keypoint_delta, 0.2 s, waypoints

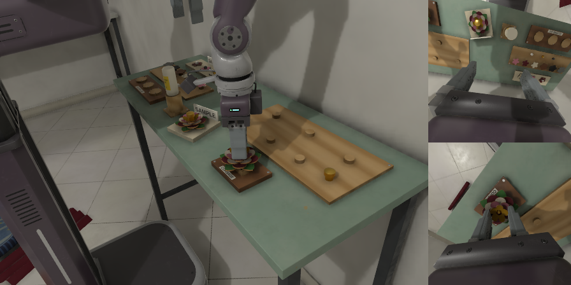R 10 361 527, -1 100 0, 10 0 100, 36. L -86 167 842, 0 100 0, -51 0 86, 94. Base. Camera 423, -6 55 83, 99 11 0

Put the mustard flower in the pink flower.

R500504500501499504500499495 L500500500500500500500500500 B500500500
